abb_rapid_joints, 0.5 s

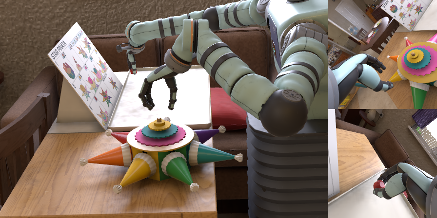R joints 56 61 -45 59 66 -92 111, 593 -547 43, 0 -1 -100, 32 -95 1, 18, tips 12 21 104, 18 52 105, 3 53 105. L joints 30 80 -1 135 105 -99 71, 413 280 224, 0 0 -100, -97 25 0, 36, tips 13 -15 105, 18 -64 105, 3 -64 105. Torso joints 235. Base. Camera 297 1504 716, 8 -92 -38, -100 -6 -7
T_ROB_R: MoveAbsJ [55.8,61.3,-45.2,59.4,66.2,-92.1,110.6], vmax, fine, tool0;
T_ROB_R: g_MoveTo 18.4;
T_ROB_R: Set_thumb [12.1,21.5,104.4];
T_ROB_R: Set_index [17.8,52.4,105.4];
T_ROB_R: Set_middle [3.4,52.6,104.7];
T_ROB_L: MoveAbsJ [30.3,79.9,-0.6,135.0,104.5,-98.9,70.6], vmax, fine, tool0;
T_ROB_L: g_MoveTo 36.4;
T_ROB_L: Set_thumb [12.8,-14.8,104.6];
T_ROB_L: Set_index [18.1,-63.9,105.0];
T_ROB_L: Set_middle [3.3,-63.8,105.2];
Set_torso [234.6];
Set_base [0.0,0.0,0.0];

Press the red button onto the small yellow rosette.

T_ROB_R: MoveAbsJ [51.2,66.9,-44.5,90.8,71.8,-103.0,119.4], vmax, fine, tool0;
T_ROB_R: g_MoveTo 3.3;
T_ROB_R: Set_thumb [14.1,40.5,98.3];
T_ROB_R: Set_index [16.7,39.4,100.4];
T_ROB_R: Set_middle [3.5,47.6,102.6];
T_ROB_L: MoveAbsJ [30.5,79.9,-0.7,134.9,104.5,-98.9,70.6], vmax, fine, tool0;
T_ROB_L: Set_thumb [12.6,-14.2,104.6];
T_ROB_L: Set_middle [3.6,-63.3,105.1];
Set_base [0.1,-0.2,0.0];
